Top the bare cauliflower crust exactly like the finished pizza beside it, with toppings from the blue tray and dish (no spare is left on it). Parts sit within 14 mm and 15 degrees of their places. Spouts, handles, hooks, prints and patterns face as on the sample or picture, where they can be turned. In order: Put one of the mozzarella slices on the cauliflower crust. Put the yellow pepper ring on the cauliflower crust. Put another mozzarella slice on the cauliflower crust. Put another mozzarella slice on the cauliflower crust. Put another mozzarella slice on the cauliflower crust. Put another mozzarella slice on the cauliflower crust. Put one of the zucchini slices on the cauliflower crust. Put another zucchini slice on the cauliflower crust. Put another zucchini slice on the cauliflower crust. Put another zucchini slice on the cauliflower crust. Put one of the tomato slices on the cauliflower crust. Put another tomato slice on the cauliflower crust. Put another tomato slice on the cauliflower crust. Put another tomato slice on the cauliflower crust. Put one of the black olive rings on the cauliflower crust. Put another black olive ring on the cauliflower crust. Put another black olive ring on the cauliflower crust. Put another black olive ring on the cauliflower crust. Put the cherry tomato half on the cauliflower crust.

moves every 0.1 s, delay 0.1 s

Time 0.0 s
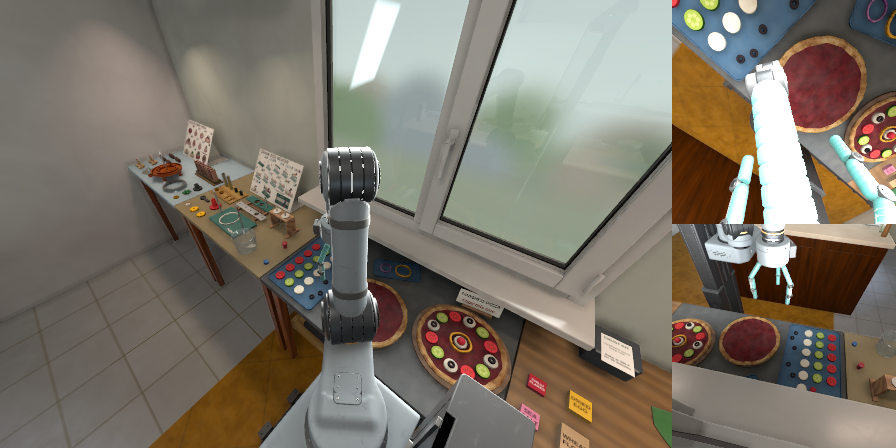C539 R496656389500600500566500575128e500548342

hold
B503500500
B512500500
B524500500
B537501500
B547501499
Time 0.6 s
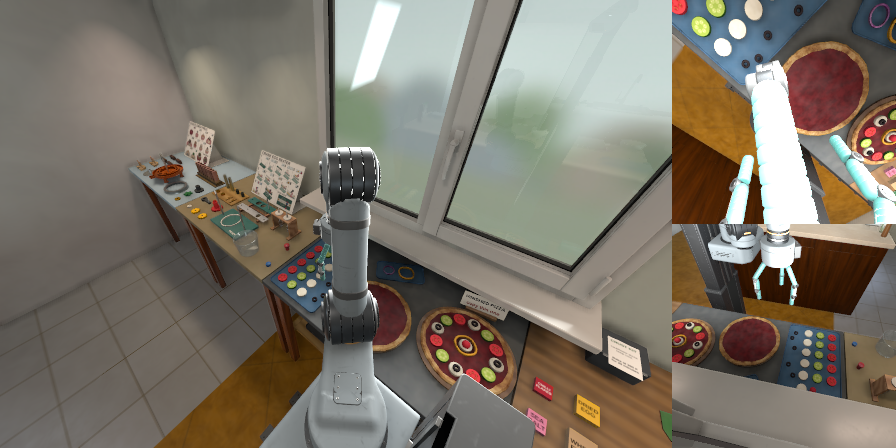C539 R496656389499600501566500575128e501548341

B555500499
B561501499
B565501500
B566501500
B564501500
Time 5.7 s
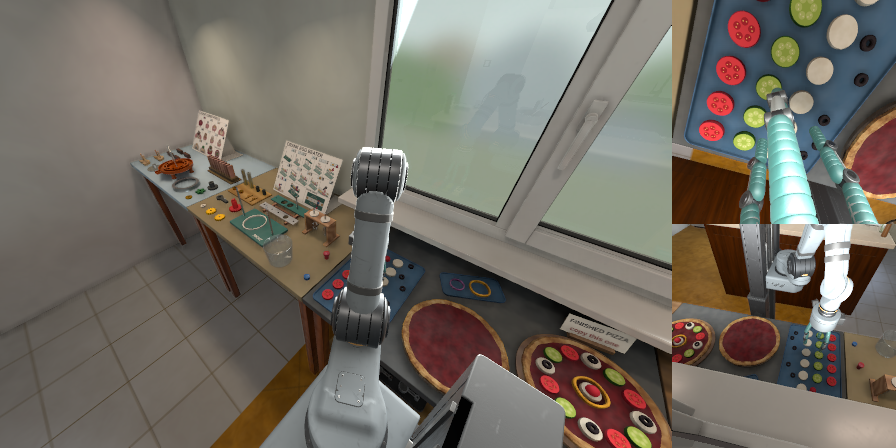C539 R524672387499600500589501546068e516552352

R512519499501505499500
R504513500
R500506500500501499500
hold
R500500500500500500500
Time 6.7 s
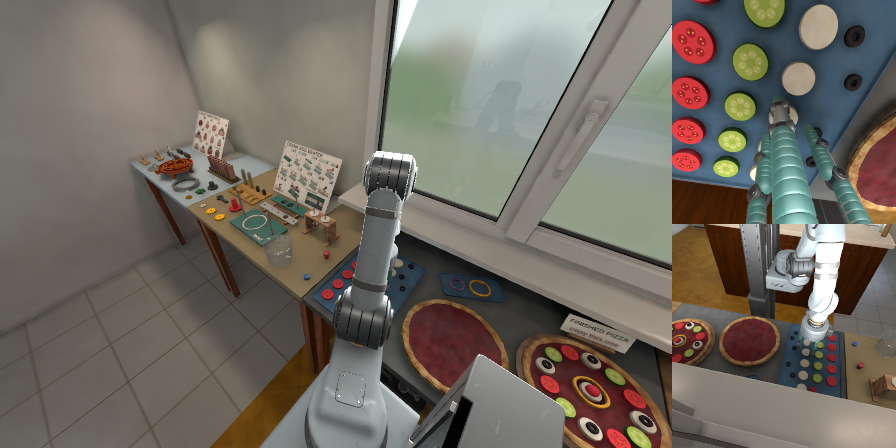C539 R530682386500600500593500537052e522557359

R500508501
R500505500
R500504499500500500489
hold
hold
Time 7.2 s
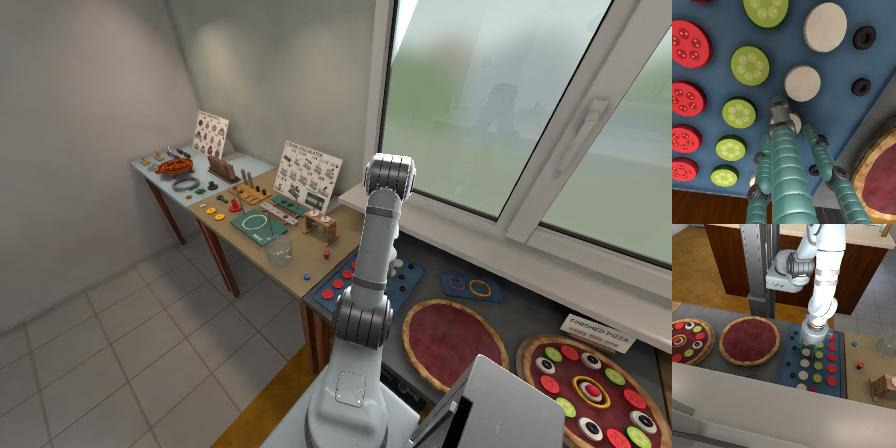C539 R530685387500600500593500537052e522559362

R500503500
hold
hold
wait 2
R500497500
R501489499
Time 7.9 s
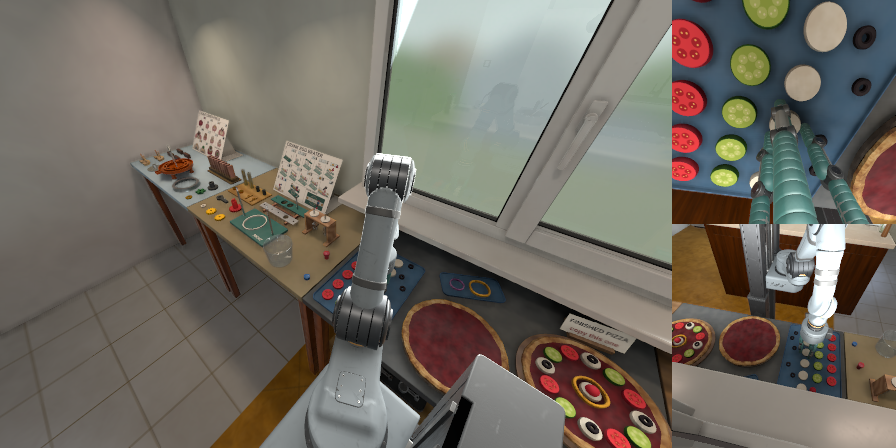C539 R530685387500600500593500537042e522559362

R506479495
R512473489
R523476480
R532483472
R537490466
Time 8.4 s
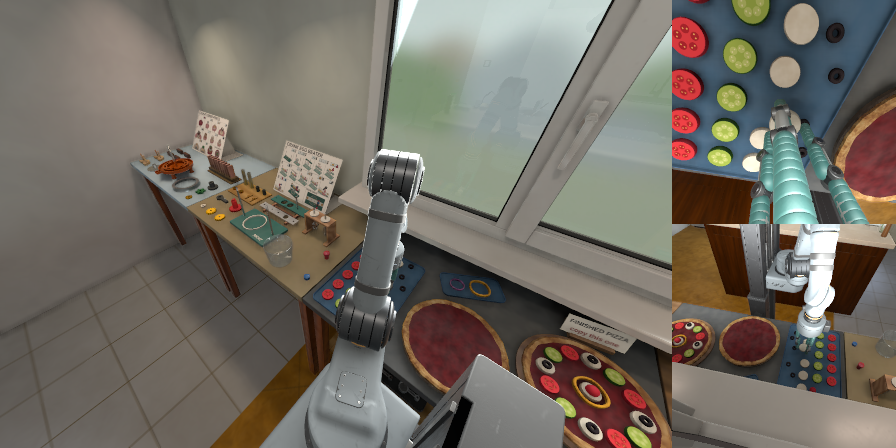C539 R535675382500600500593500537042e524553351

R538495465
R539499465
R539500465
R539500464
R539500464
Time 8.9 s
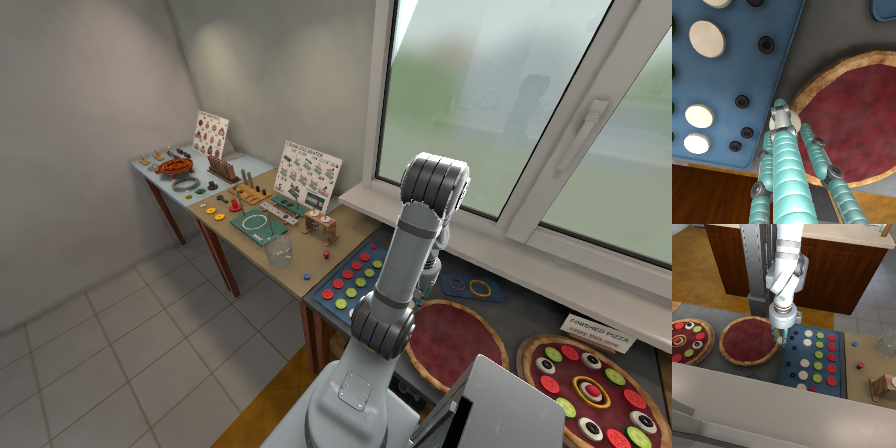C539 R556673363500600500593500537042e536550338

R539501465
R538503466
R535505468
R531506471
R523509479
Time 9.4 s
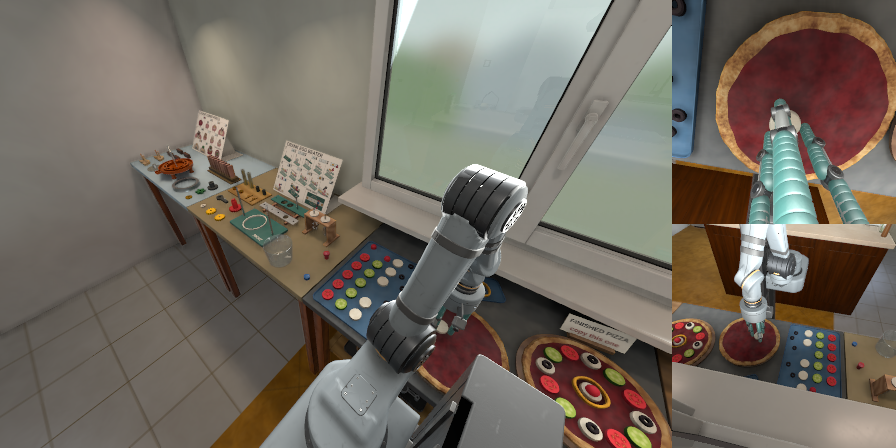C539 R576674345500600500593500537042e551551327

R514513487e515507502
R506513495
R501511500
R500508500
R500505499500500500506
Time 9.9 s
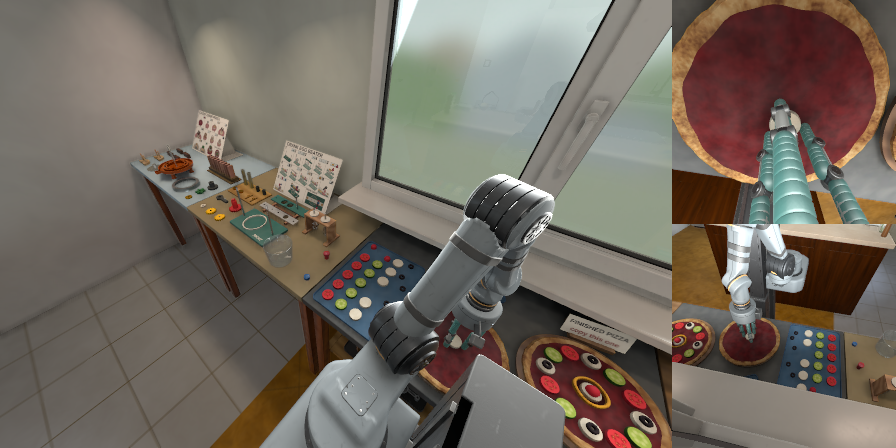C539 R583680339500600500593500537042e559554326

R500502500
R499503501
hold
hold
hold
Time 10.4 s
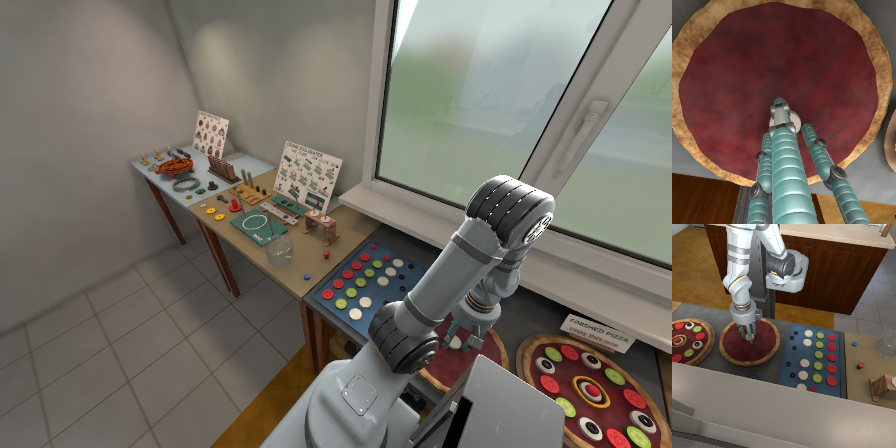C539 R583681339500600500593500537048e560554327

R500496501
R501490501500502501500
R504485503503507504500
R508484506505513507470
R513487510506516508500
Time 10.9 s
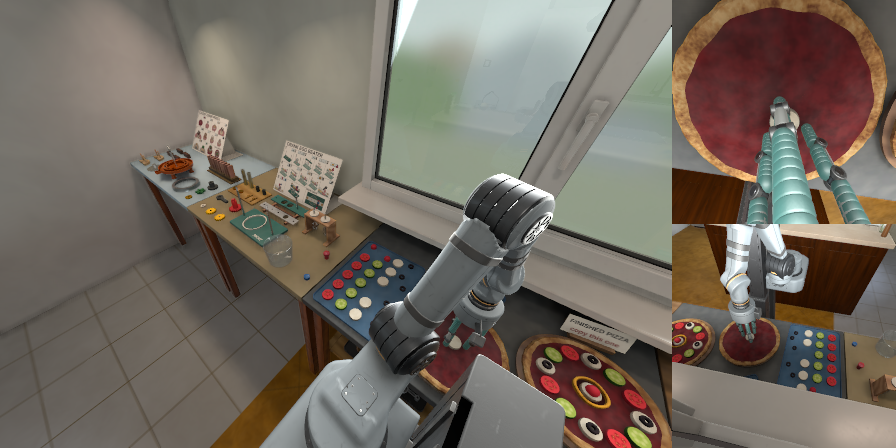C539 R584677339498600501594502533048e559553324

R515492513507516509500e515506495
R516495514507516509500e517509497
R516496514507516508500e518511498
R516498514507516508500
R516499514507516508500
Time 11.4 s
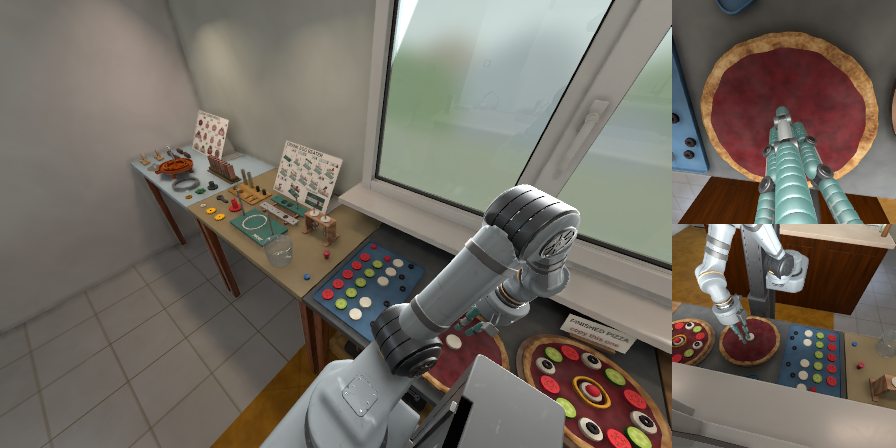C539 R591672346485598516599515505018e566556322

R517500514506516508500
R517500514506516508500e517514497
R516500514507516508500e515514497
R515500515507517508500e514515497
R516501514507517508500
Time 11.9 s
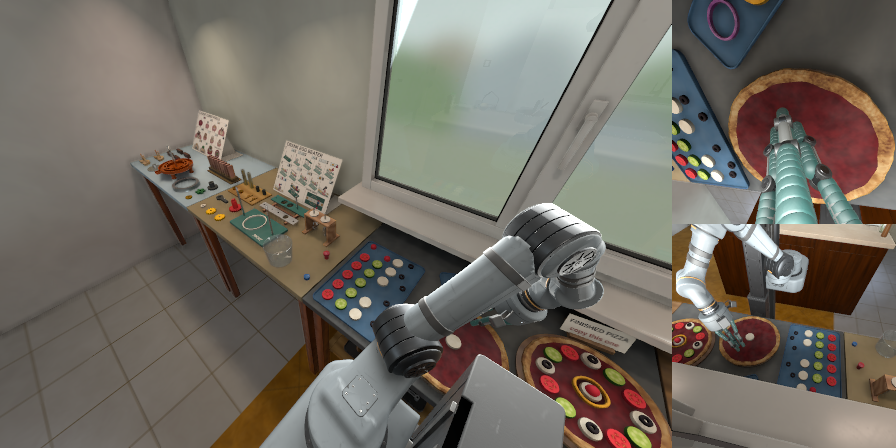C539 R600672354477592532593531479018e576564320

R516501514506516507500
R516501514506516507500
R515501514507516508500
R515501513507516508500
R516501514507516508500
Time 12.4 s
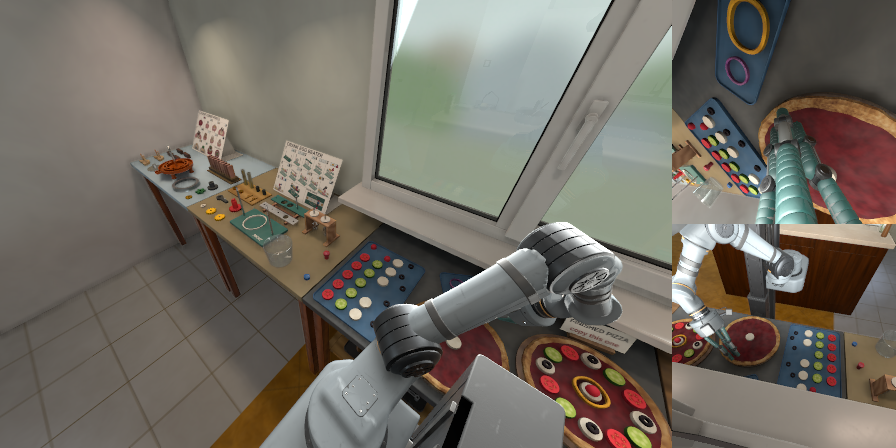C539 R608672361476583550577548457018e584571317

R515501515506516508500e507515499
R515501515506517508500
R514502515507517507500
R514502515507516507500
R514502515506516508500
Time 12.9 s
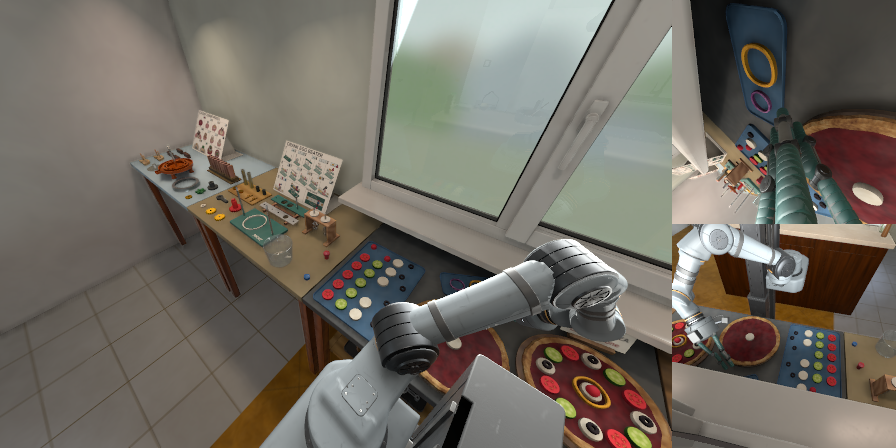C539 R617673369481573566553564444018e589578316

R513502516506516508500
R513503516506516508500
R513503516507517508500
R512505517507517508500
R510506518506516508500
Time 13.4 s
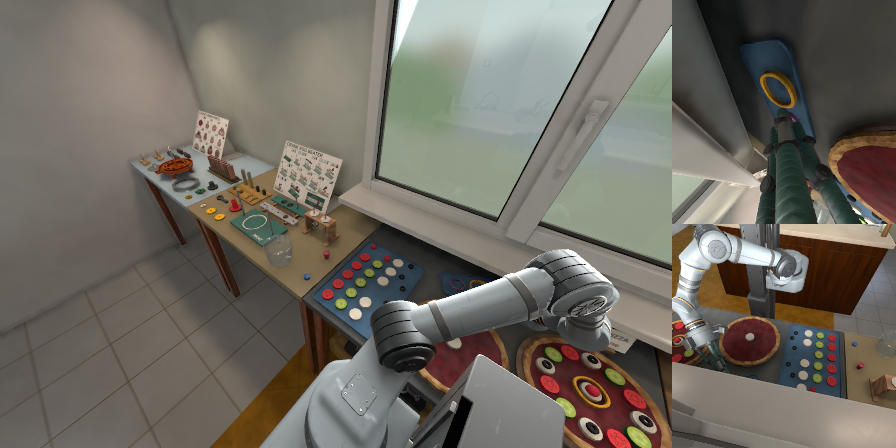C539 R624674378492562578524577441018e591584317

R508507518506516508500
R507507517506516507500
R504507515504512505500
R501507512502507503500
R501504506
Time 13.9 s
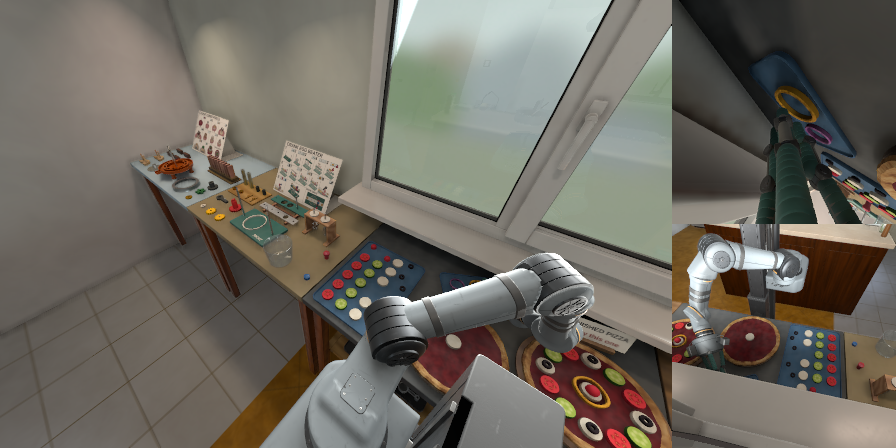C539 R628678387506554584497584446018e591590321

hold
hold
hold
R499504503
R499508505
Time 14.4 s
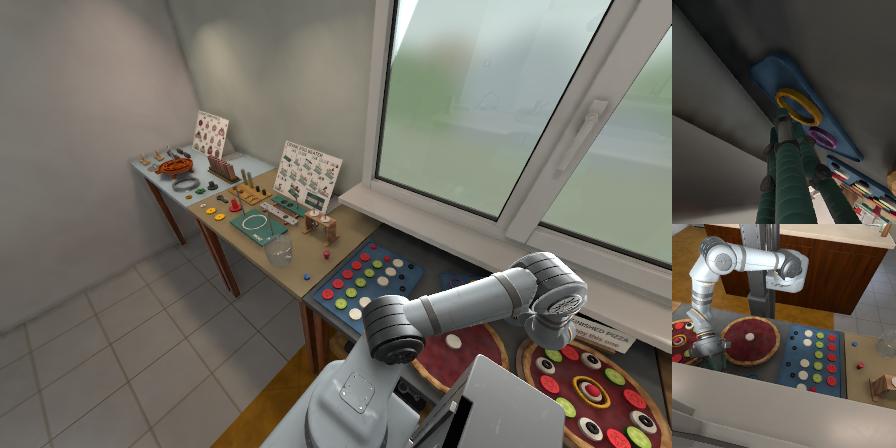C539 R628679388508553584495585447018e590591322

R499509506
R500507504500500500521
R500504502
R501502501
hold
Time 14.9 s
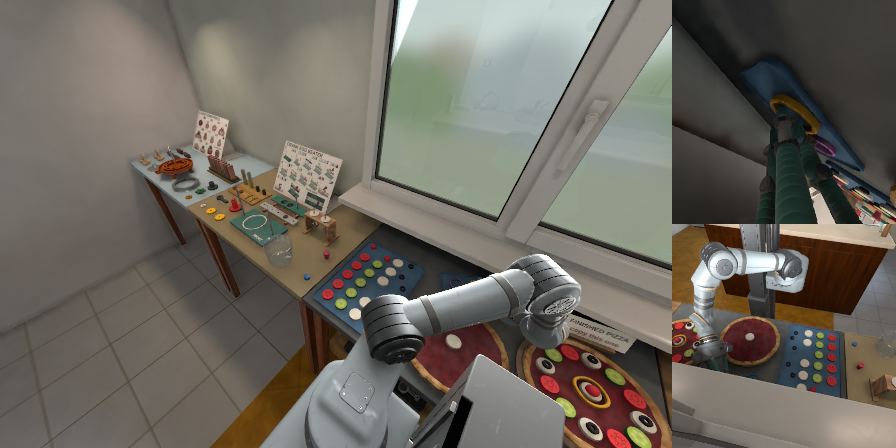C539 R628682391507553584495585447022e591594324

hold
hold
hold
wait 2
R499495497
R498489492500499500500
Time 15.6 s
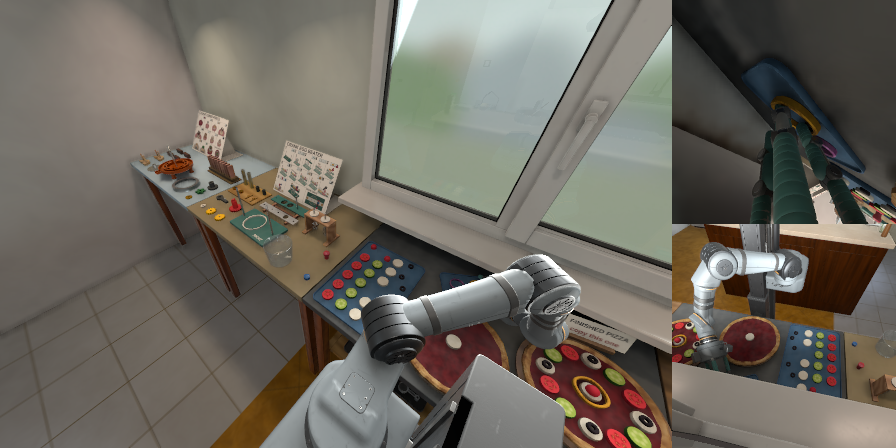C539 R628682391508553584495585447038e591594324

R495483480500494500500
R489482468500488500500
R483485460501484500500
R476490459501482501500
R469494461500481501500
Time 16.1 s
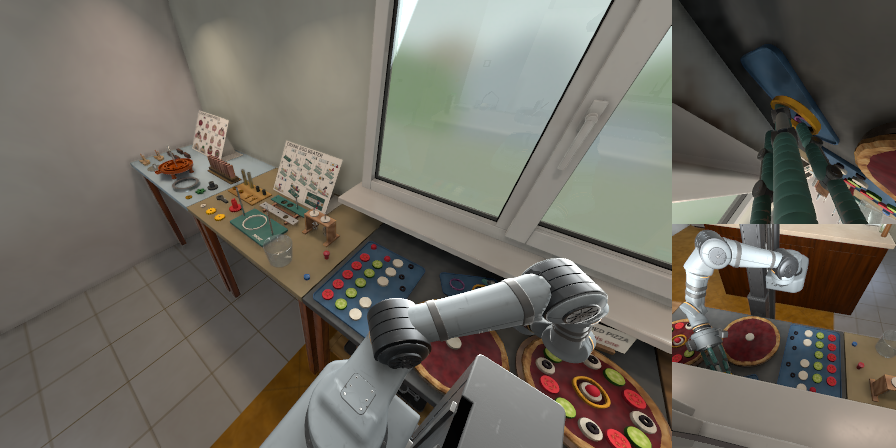C539 R623675379496553585504585447038e592588315

R465496465500480501500
R461498468500480501500e504500485
R460500470500480501500e501503490
R461501474500480501500e502503494
R466502477500480501500e503506498
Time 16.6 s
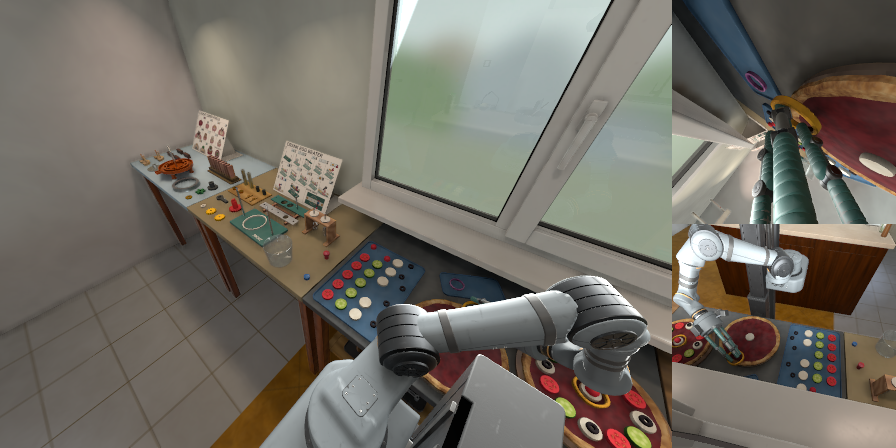C539 R605673360468553578521584451038e594587305

R475503483500481501500e505510503
R484505489500483500500e505512507
R491508495500490500500e505511505
R496510499500496501500e506510502
R500508499
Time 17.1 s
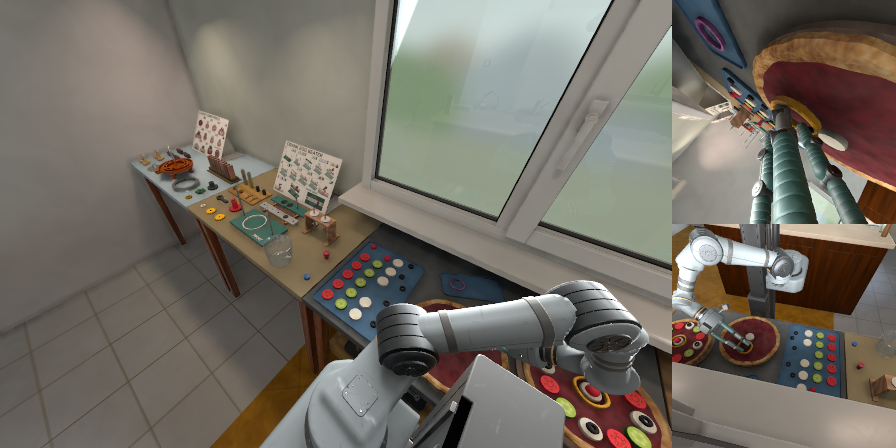C539 R593675352447553565534585459038e596591305

R501504500
R500502501
hold
hold
R500500500500500500490
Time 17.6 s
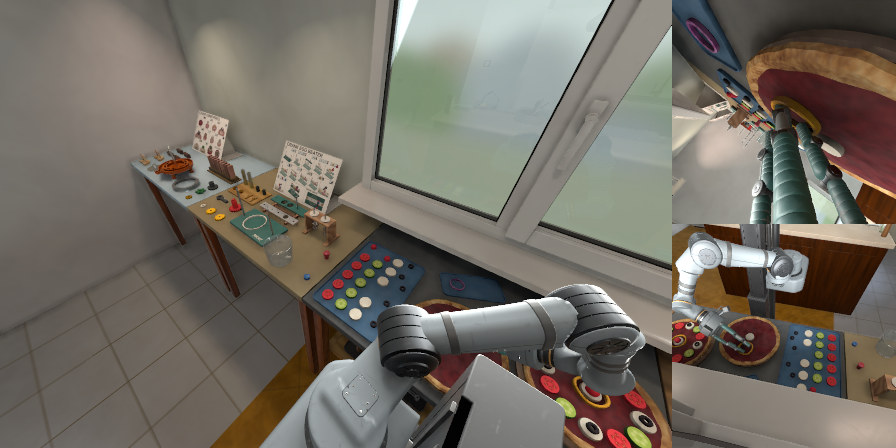C539 R593678352446553565534585459038e597593305

R500501500
hold
hold
R500500500
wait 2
R500495500
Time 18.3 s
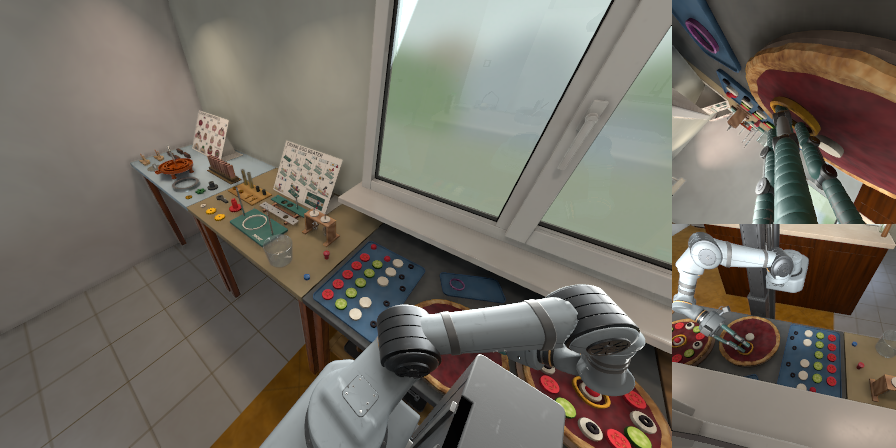C539 R593678352446553565534585459029e597593305

R500490500499500499500
R500489500495499495500
R500491500491497490540
R499492501488496488540
R500493500487496487540
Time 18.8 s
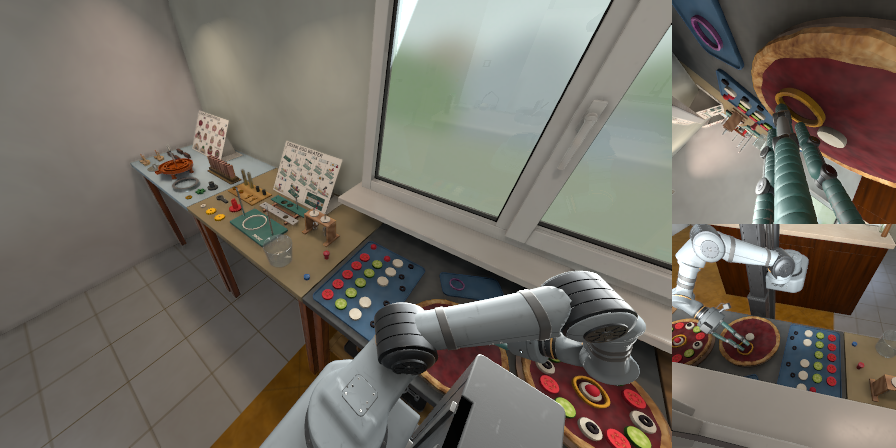C539 R593674352449561560541579454030e592585308

R502494499487497487540
R502495498487496486540
R502498498486496486500
R502500498486496487500
R501502499487496487500
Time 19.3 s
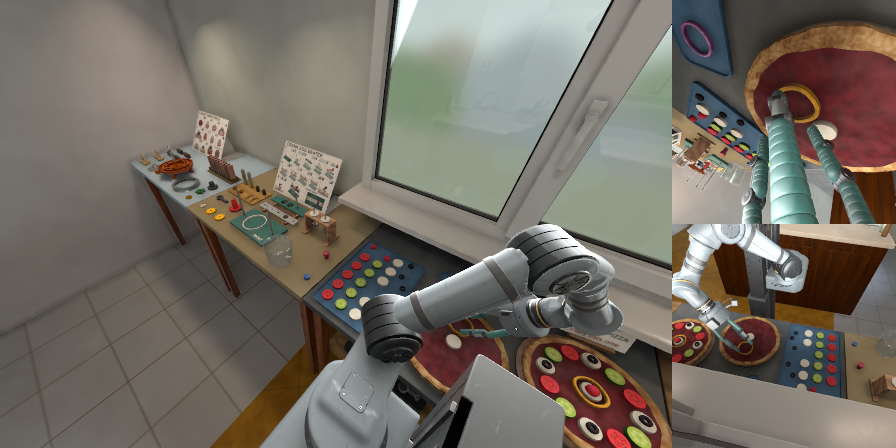C539 R594671351464585540561553441070e577570319

R501503499487496486500
R499504500486496486500
R499504501486496487500
R499505501486496487500
R499505501487497487500
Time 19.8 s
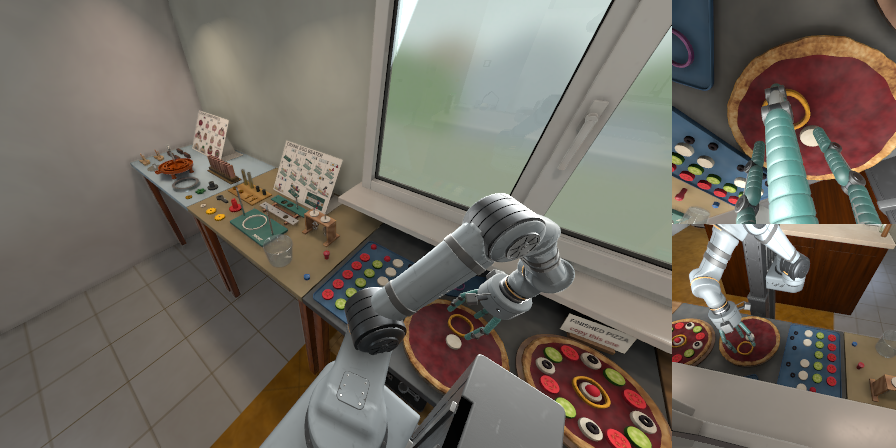C539 R594673351485598515575521437084e561563330

R499506501490498490500
R500507501494498494500
hold
hold
hold
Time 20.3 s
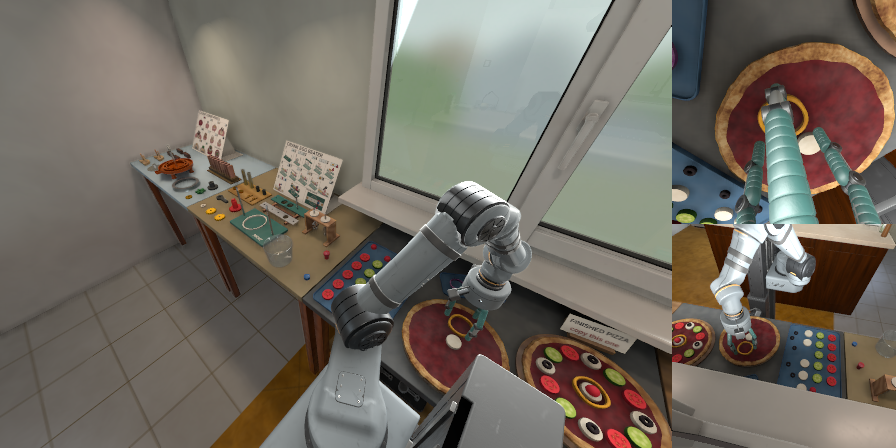C539 R594676351500600500579500438084e553563337

hold
R499506501
R499511501
R499511501
R500508500500500499486
